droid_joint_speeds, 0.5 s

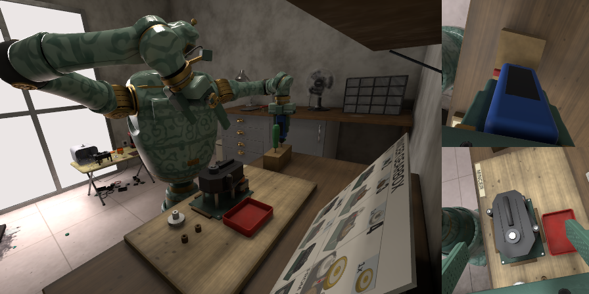R joints 126 45 -104 100 160 -82 152, 461 -113 292, -11 56 -82, 98 18 -1, 110. L joints 130 91 -115 133 132 -116 8, 331 383 158, 2 0 -100, 95 30 1, 42. Torso joints 309. Base. Camera 893 -401 390, -76 57 -31, 62 79 -6

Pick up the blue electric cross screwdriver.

[0.00, 0.00, 0.00, 0.00, 0.00, 0.00, 0.00, 0.00, 0.16, -0.15, 0.27, -0.17, 0.66, -0.51, 0.33, 0.71, 0.000, 0.000, 0.000, 0.000]
